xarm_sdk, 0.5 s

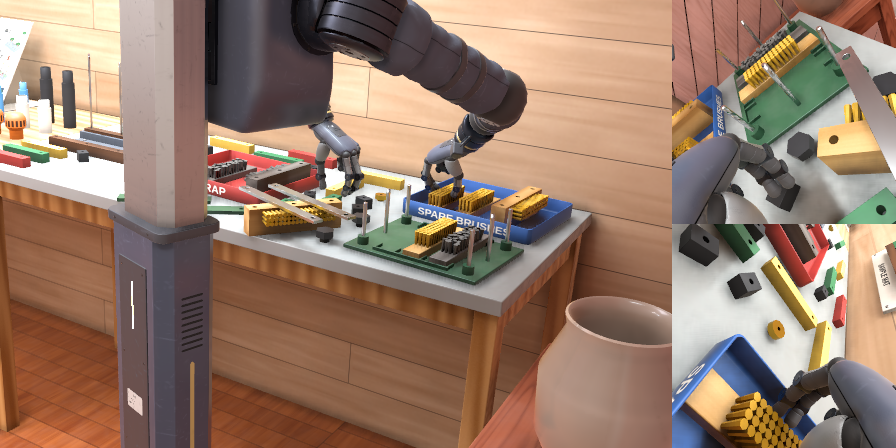R 633 42 49, 33 7 -94, -21 98 0, 33, tips 15 23 124, 23 71 125, 6 70 125, -10 40 66, -21 39 60. L 409 160 62, 0 1 -100, -22 98 1, 45, tips 15 -17 124, 24 -77 125, 6 -77 125, -10 -41 66, -21 -39 60. Base. Camera -775 -1063 561, 66 68 -32, 73 -68 6
right.set_servo_cartesian([632.7, 41.9, 49.0, 179.8, 19.9, -168.0])
right.set_gripper_position(289)
right.move_thumb(15.0, 23.0, 124.0)
right.move_index(23.3, 71.0, 125.1)
right.move_middle(6.5, 70.4, 125.0)
right.move_ring(-10.1, 40.0, 66.1)
right.move_little(-21.4, 38.9, 59.5)
left.set_servo_cartesian([409.1, 160.4, 61.9, 179.6, -0.2, -167.2])
left.set_gripper_position(401)
left.move_thumb(15.1, -16.8, 124.3)
left.move_index(23.5, -76.6, 125.0)
left.move_middle(6.0, -77.4, 125.0)
left.move_ring(-9.8, -40.7, 65.7)
left.move_little(-21.5, -38.7, 59.9)
base.move(0.0, 0.0, 0.0)

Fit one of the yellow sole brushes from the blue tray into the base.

right.set_servo_cartesian([627.8, 39.4, 110.5, 179.8, 19.9, -168.0])
right.set_gripper_position(112)
right.move_thumb(16.5, 42.9, 119.6)
right.move_index(22.3, 60.6, 123.1)
right.move_middle(5.8, 60.0, 121.8)
right.move_ring(-10.0, 39.9, 60.9)
right.move_little(-20.0, 39.0, 54.3)
left.set_servo_cartesian([409.2, 160.4, 61.9, 179.6, -0.2, -167.2])
left.set_gripper_position(398)
left.move_thumb(15.2, -16.7, 124.3)
left.move_index(23.5, -77.5, 124.9)
left.move_middle(6.0, -77.5, 124.9)
left.move_ring(-9.9, -40.7, 65.2)
left.move_little(-21.3, -38.7, 60.0)
base.move(0.1, 0.0, 0.0)
